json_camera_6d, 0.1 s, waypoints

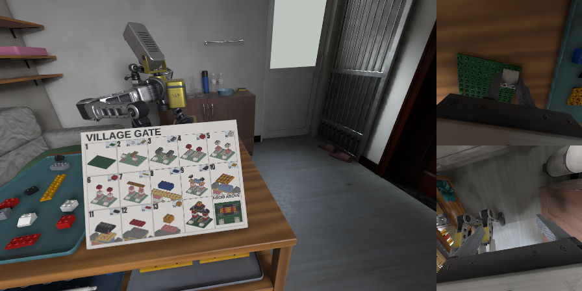R -665 -431 1540, 5 90 44, -12 -43 89, 110. L -290 54 771, 5 90 44, -99 -2 15, 30. Base. Camera 1210, -5 -90 -44
{"right": {"position": [-0.665, -0.431, 1.540], "rotation": [-0.991, 0.096, -0.091, -0.123, -0.431, 0.894], "gripper": 0.110}, "left": {"position": [-0.290, 0.054, 0.771], "rotation": [-0.143, 0.443, -0.885, -0.989, -0.022, 0.149], "gripper": 0.030}, "base": [0.000, 0.000, 0.000]}

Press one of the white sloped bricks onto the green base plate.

{"right": {"position": [-0.664, -0.431, 1.541], "rotation": [-0.991, 0.096, -0.091, -0.123, -0.431, 0.894], "gripper": 0.110}, "left": {"position": [-0.288, 0.068, 0.779], "rotation": [-0.143, 0.444, -0.885, -0.989, -0.027, 0.146], "gripper": 0.020}, "base": [0.000, 0.000, 0.000]}
